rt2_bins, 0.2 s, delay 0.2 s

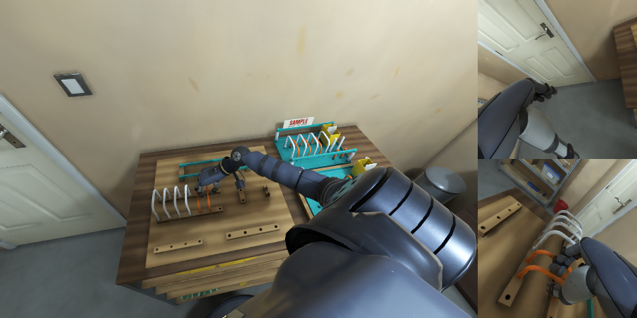R 500 -230 84, 9 16 -98, 49 85 18, 17, tips 15 31 125, 24 63 125, 7 63 126, -10 40 66, -21 39 59. L 392 317 429, 0 0 -100, -100 0 0, 96, tips 15 12 123, 21 -106 124, 4 -106 125, -13 -107 122, -28 -104 102. Base. Head -41 49. Camera 109 -52 758, 50 -44 -75, -66 -75 0

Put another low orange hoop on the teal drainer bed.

0 128 128 128 128 128 128 240 128 131 128 128 126 128 128 126 128 128 128 128 128 128 128 128 128 128 128 128 128 0 128 128 128 128 128 128 128 128 128 128 128 128 128 128 128 128 128 128 128 128
